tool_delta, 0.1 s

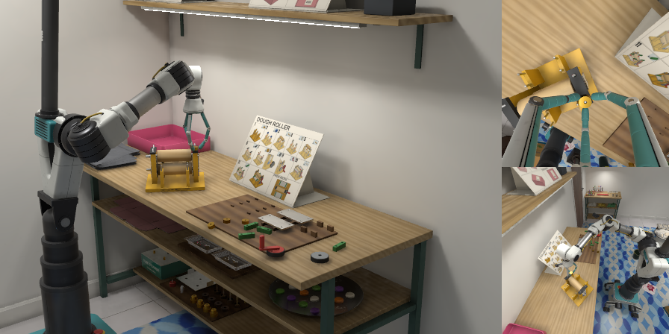R -234 693 2535, 0 100 0, 67 0 -74, 26, tips 0 -19 199, 17 10 200, -17 9 200. Base. Camera 1663, 0 29 96, 100 1 0

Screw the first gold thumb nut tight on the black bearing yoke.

R500499500500500432503t500499500i501500500m499501500 B500500500
